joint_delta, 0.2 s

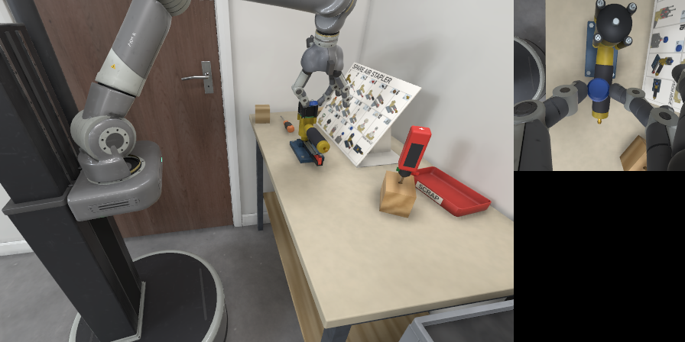R joints -32 33 -57 81 14 101 -54, 658 27 1046, 8 29 -95, 99 -9 6, 25, tips 0 -26 176, 30 95 176, 0 21 178, -30 95 176. Torso joints 639. Base. Camera 273 -681 1295, 22 81 -54, 96 -27 -1

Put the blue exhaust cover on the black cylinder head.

R539509538475554554486485t500507498i500500500m500490497r500500500 B500500500
